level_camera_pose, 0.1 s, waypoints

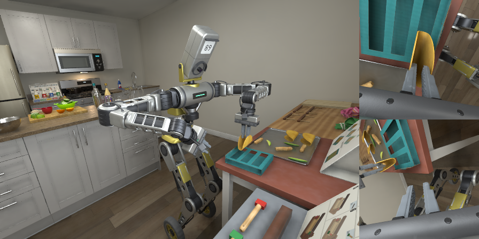R 98 350 679, 58 67 47, -52 74 -42, 17. L 325 366 823, -3 100 3, -72 -4 69, 11. Base. Camera 468, -2 29 96, 100 6 0
R525588420558567547448574458017 L581592456497600503428496569011 B500500500

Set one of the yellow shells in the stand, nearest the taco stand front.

L571592445491599508428488568013
